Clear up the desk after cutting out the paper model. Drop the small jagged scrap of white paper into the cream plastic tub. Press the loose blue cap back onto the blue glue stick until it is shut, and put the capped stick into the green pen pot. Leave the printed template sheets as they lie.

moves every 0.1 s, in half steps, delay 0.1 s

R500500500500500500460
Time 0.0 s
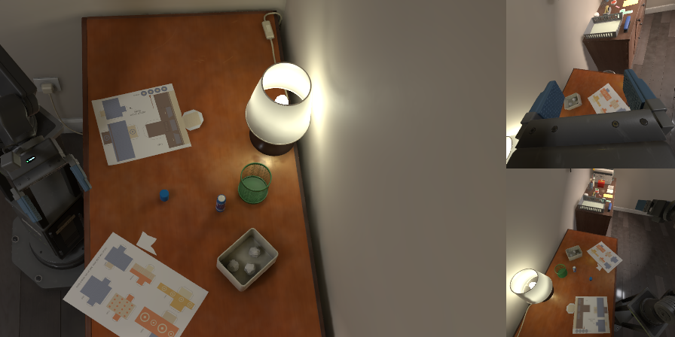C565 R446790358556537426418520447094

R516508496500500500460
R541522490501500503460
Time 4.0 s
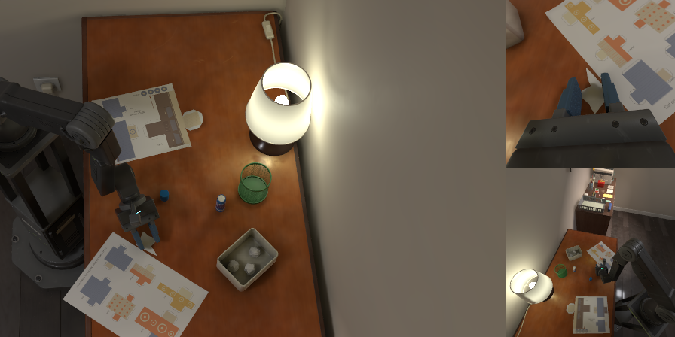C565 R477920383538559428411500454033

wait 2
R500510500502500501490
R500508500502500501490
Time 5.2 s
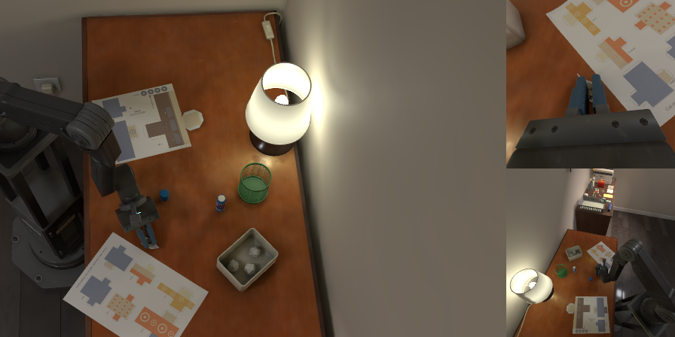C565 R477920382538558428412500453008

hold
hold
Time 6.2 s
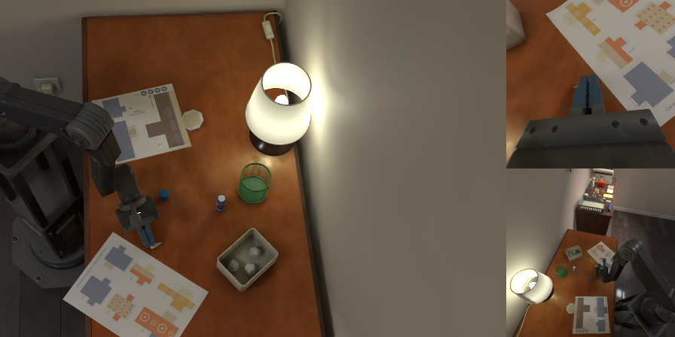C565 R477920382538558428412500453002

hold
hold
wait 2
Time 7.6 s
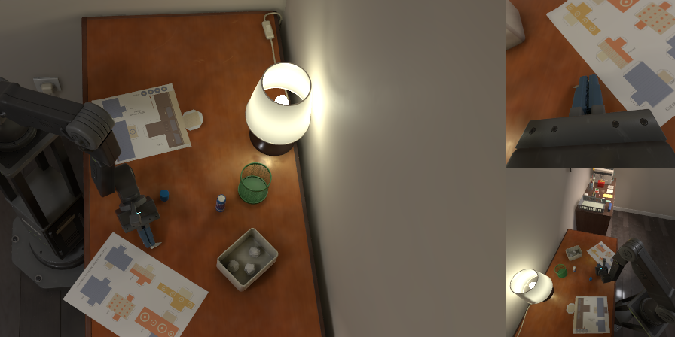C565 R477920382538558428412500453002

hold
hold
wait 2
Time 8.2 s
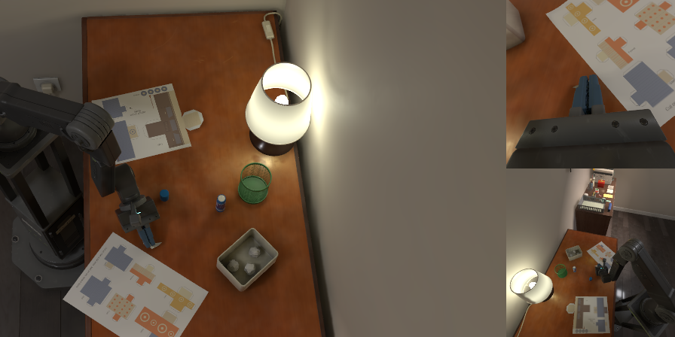C565 R477920382538558428412500453002

hold
hold
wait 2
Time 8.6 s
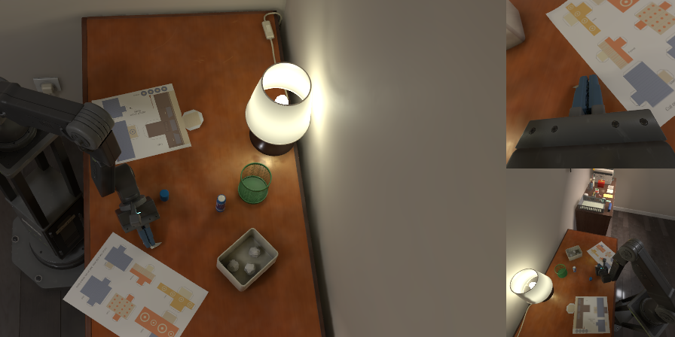C565 R477920382538558428412500453002

hold
hold
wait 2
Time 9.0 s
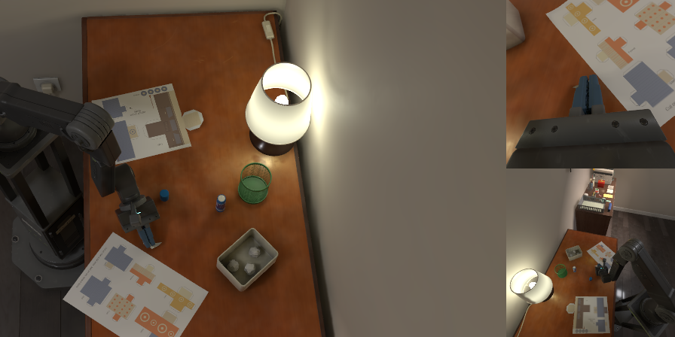C565 R477920382538558428412500453002

hold
hold
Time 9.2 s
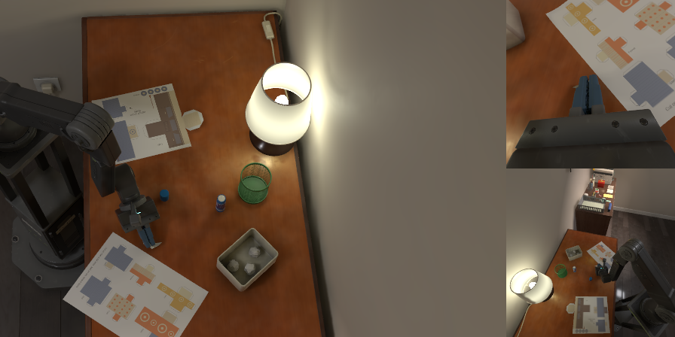C565 R477920382538558428412500453002

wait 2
R502474501
R509446501
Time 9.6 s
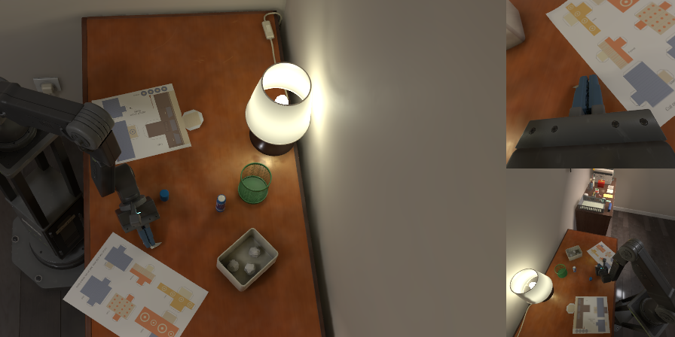C565 R477920382538558428412500453002

R538434495500498500500
R563440491500496500500
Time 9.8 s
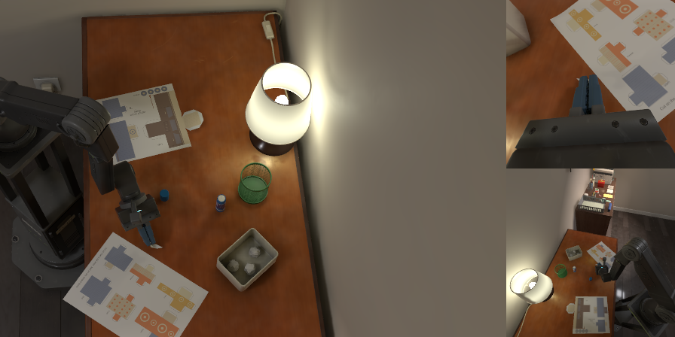C565 R478915382538559429412500453002

R589454488500494500500
R604470486502494501500
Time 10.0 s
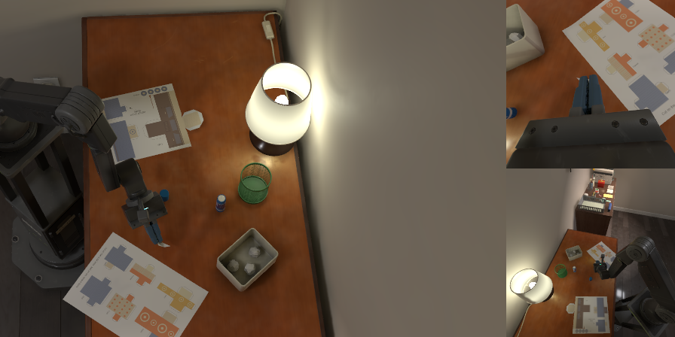C565 R484908381539559429412500452002

R611480485502492501500
R611480485500492500500
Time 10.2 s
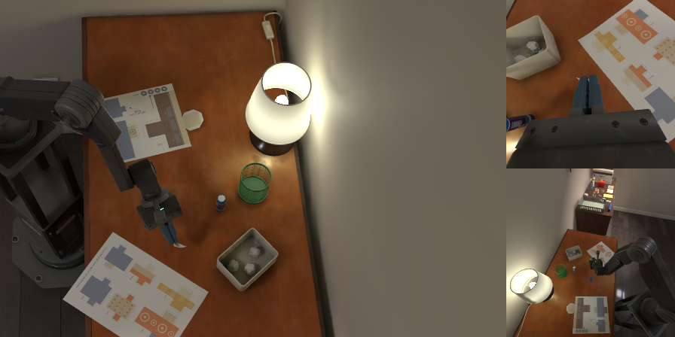C565 R495905380540560430413500450002

R610482487500492500500
R610480487502492501500
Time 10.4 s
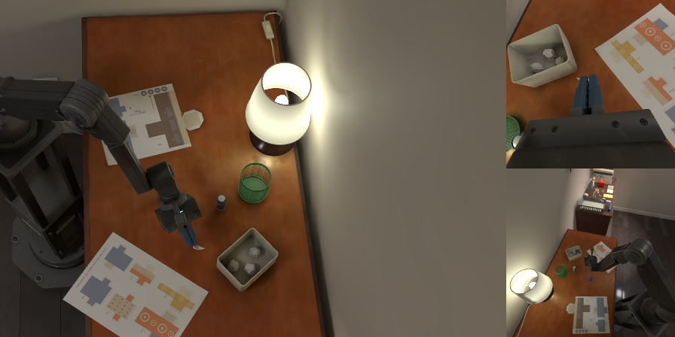C565 R507903378542560432415500448002

R610482487502492501500
R607488485500492500500
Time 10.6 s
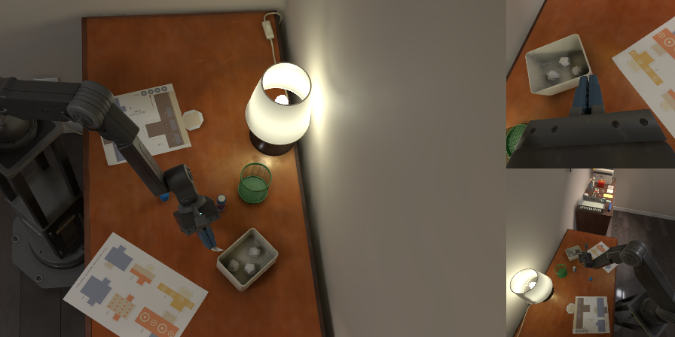C565 R519901377543560433416500445002

R591510485500492500500
R569532483500494500500
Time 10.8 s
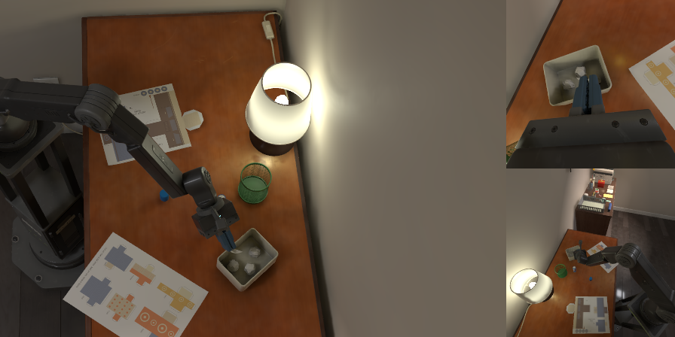C565 R530899375545561435418500443002

R542544485500496500500
R519542488
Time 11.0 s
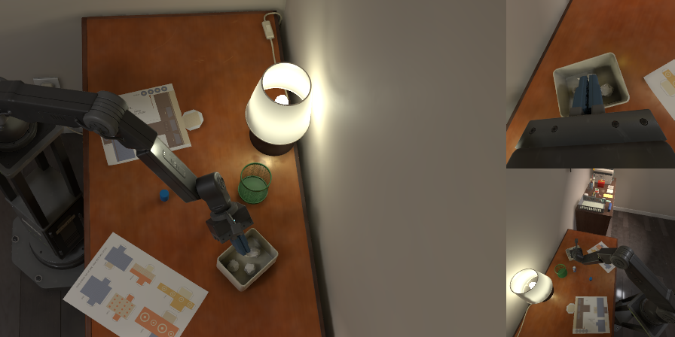C565 R538902373547561436419500441002

R505528491500498500500
hold
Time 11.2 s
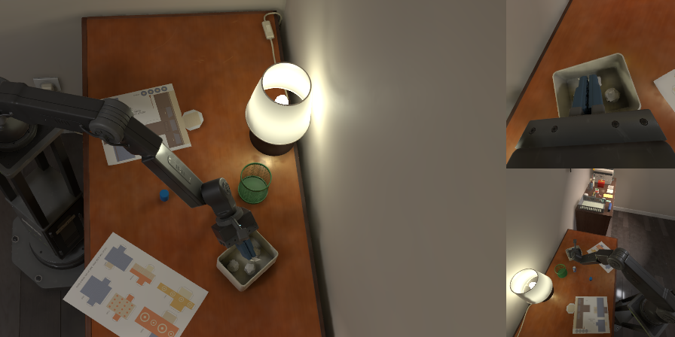C565 R540907372547561436420500440002

hold
hold
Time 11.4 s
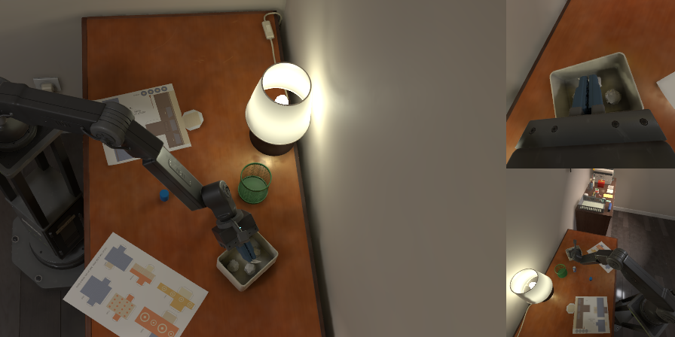C565 R541908372548561437420500440002

hold
R500500500500500500536
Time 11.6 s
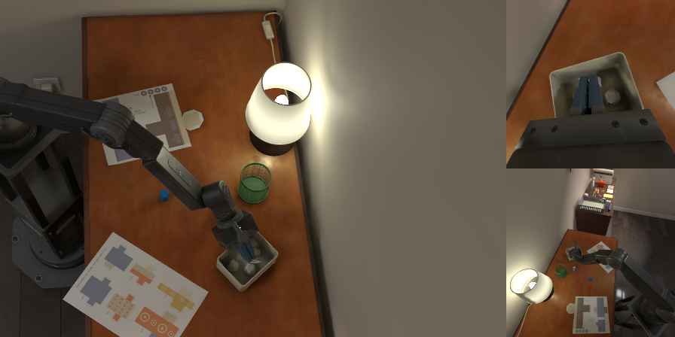C565 R541908372548561437420500440002

hold
hold
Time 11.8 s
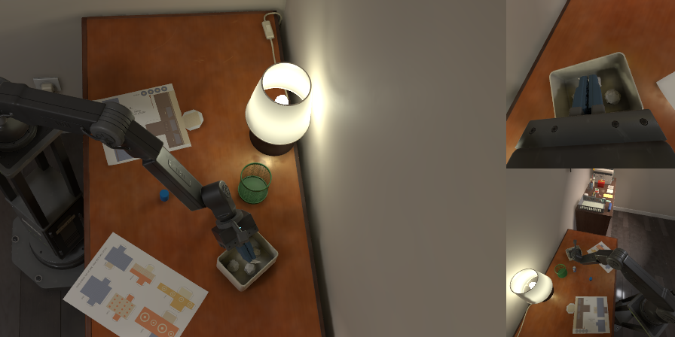C565 R541908372548561437420500440002

hold
hold
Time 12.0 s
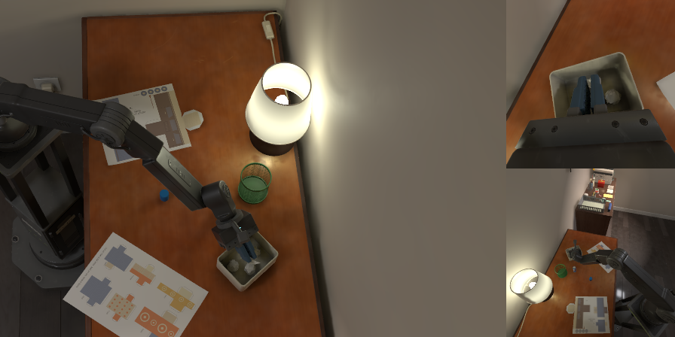C565 R541908372548561437420500440010

hold
hold
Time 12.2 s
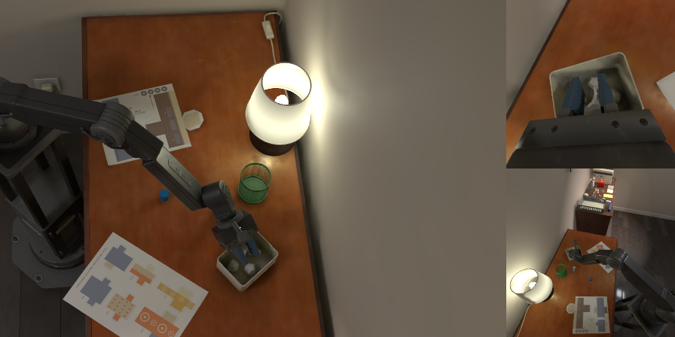C565 R541908372548561437420500440028

hold
R499496502
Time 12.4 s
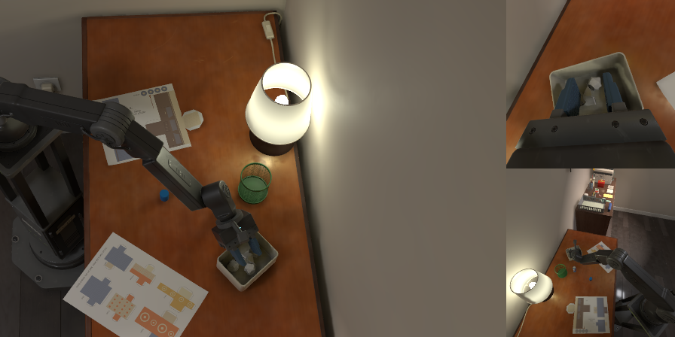C565 R541908372548561437420500440038

R494472506
R486448515500498500500
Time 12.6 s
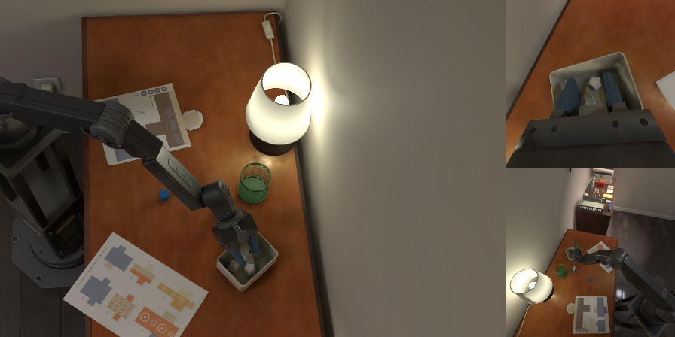C565 R540907372547561437420500440038

R468444530500496500500
R450458545500494500500
